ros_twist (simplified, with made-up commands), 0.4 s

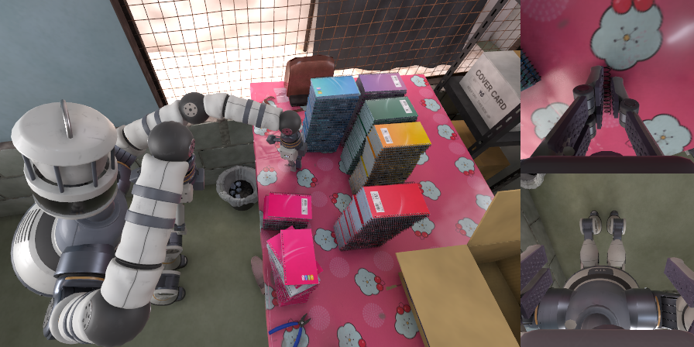R 320 -24 1007, -16 0 -99, 0 -100 0, 120. L 632 210 770, 17 -1 -99, -48 -87 -7, 8. Camera 476 -285 1567, 4 51 -86, 100 -7 0

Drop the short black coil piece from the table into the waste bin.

right_twist: {linear: {x: 0.000, y: 0.000, z: 0.000}, angular: {x: 0.00, y: 0.00, z: 0.00}}
right_gripper: {position: 0.120}
left_twist: {linear: {x: -0.047, y: 0.043, z: 0.091}, angular: {x: 0.00, y: 0.04, z: 0.00}}
left_gripper: {position: 0.005}
